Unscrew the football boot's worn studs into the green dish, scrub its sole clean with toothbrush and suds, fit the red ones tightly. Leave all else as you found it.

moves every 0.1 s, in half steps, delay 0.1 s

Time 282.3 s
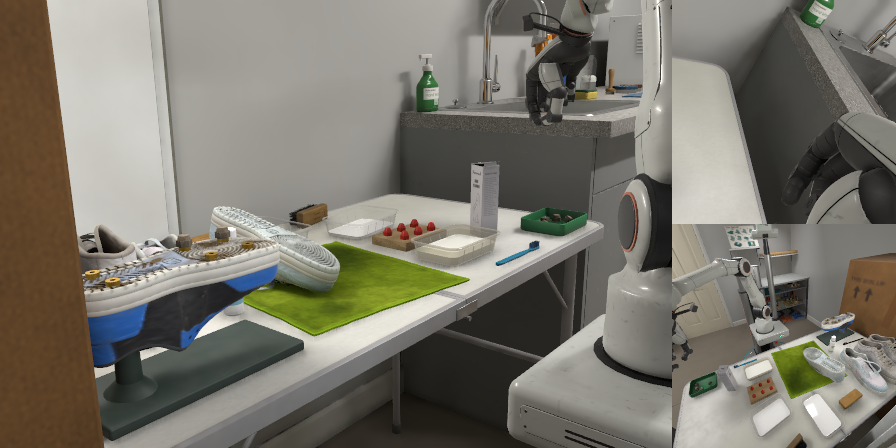C514 R606536601499600494490506599009t525545655i525588657m509562605r486557594l470556585e606465469

R376508474486494503500
R374510468485494502500
R380510462486496501500
R379508457488496500500
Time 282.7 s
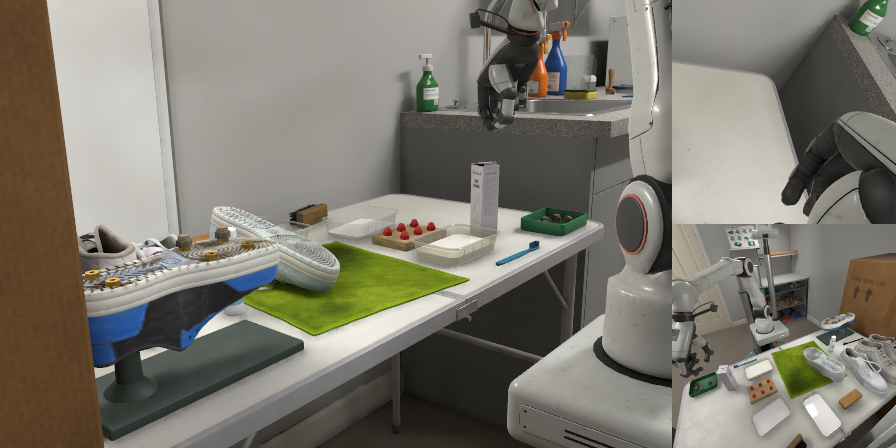C514 R582538595499599485486515598009t525545655i525588657m509562605r486557594l470556585e602465470

R384508453488496500500
R383508445488498500500
R385508442488498497500
R387504436489498495500
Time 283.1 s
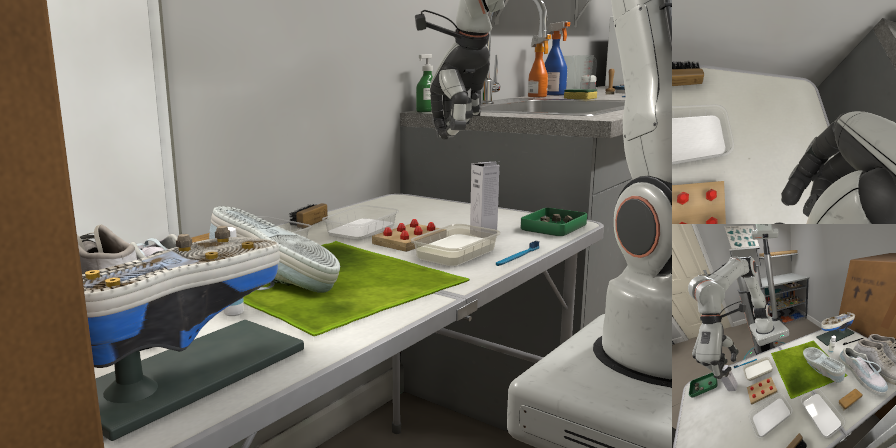C514 R556540584500597477485523596009t525545655i525588657m509562605r486557594l470556585e596465469

R389504432490500497500
R395504427491500495500
R398504422492500493500
R402502419494502494500
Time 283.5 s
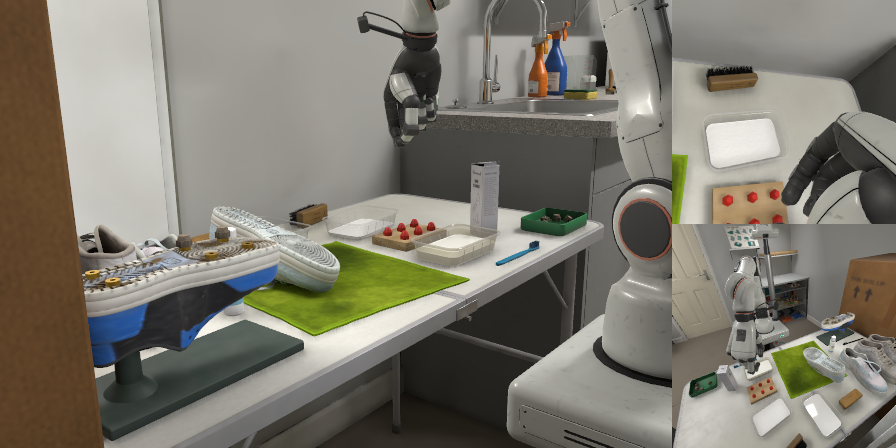C514 R532541569505595471486530594009t525545655i525588657m509562605r486557594l470556585e590465468

R404502416497502493500
R409502412497502493500
R413500408500502493500
R415498401500504493500
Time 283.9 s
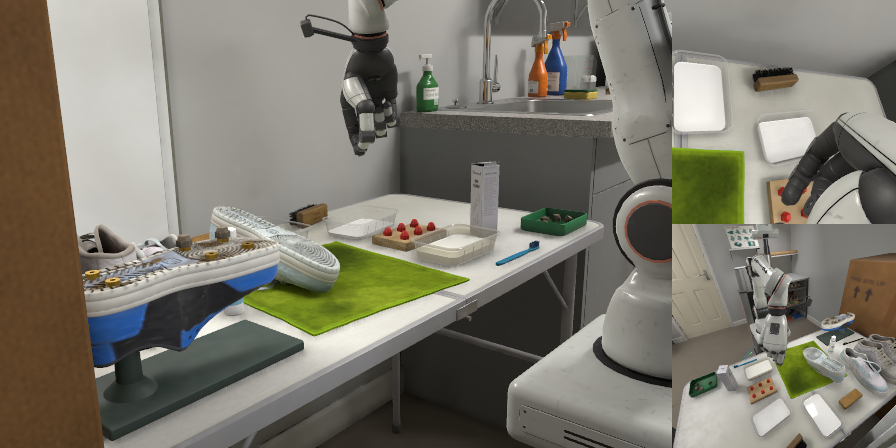C514 R511541551509595469490532594009t525545655i525588657m509562605r486557594l470556585e584465464

R421496398501504494500
R425496396504504493500
R428494391506504494500
R432494388508504495500
